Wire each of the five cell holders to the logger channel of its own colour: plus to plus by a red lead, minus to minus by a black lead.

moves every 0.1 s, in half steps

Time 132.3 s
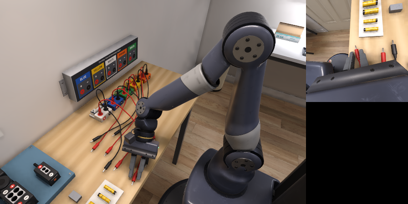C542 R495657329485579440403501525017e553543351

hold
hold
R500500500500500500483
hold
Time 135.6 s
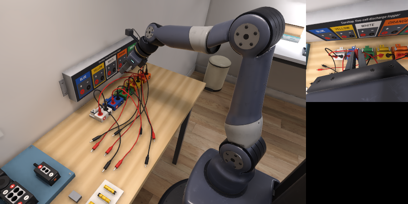C542 R472619431442579519531500595010e561543363

R478556540502532501500
R479554518502524501500
R480536507500514500500
R484520507500506500500
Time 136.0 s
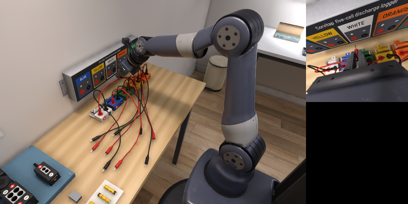C542 R467630437446579530548500588010e554546368

R487508507
R494500503
R497498501
hold
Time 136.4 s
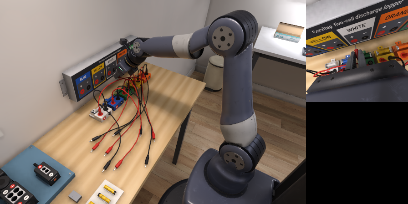C542 R465631438446579530549500587010e552547370

R500500500
hold
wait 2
R499498502
R497498505
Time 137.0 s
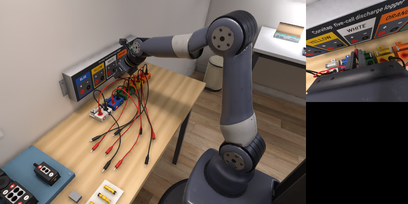C542 R464631439446579530549500587010e552547370

R492498507
R489498508
R487498507
R490500506
